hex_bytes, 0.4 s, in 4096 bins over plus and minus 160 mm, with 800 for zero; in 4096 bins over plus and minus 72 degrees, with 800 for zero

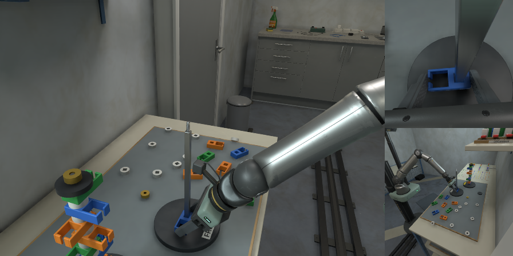R -6 523 503, -60 77 22, 34 0 94, 63. Base. Camera 566, 1 46 89, 100 -2 0

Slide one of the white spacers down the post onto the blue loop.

8038007E28008008004EF800800800
